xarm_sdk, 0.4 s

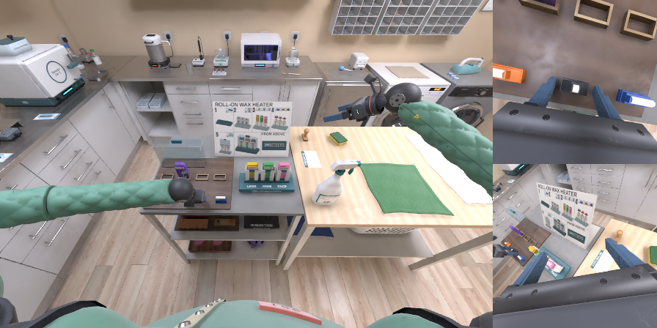R 783 -334 1262, 54 59 -60, 71 -71 -6, 110. L 587 239 927, 37 0 -93, 1 -100 0, 69. Base. Camera 141 0 1671, 67 1 -74, 2 -100 0
right.set_servo_cartesian([782.6, -334.3, 1262.4, -174.1, -52.7, 40.3])
right.set_gripper_position(850)
left.set_servo_cartesian([587.3, 239.3, 927.5, 179.9, -22.0, 0.5])
left.set_gripper_position(536)
base.move(0.0, 0.0, 0.0)

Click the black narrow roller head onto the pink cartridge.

right.set_servo_cartesian([783.1, -334.3, 1262.1, -174.0, -52.7, 40.2])
left.set_servo_cartesian([587.3, 239.6, 927.4, 180.0, -21.9, 0.5])
left.set_gripper_position(296)
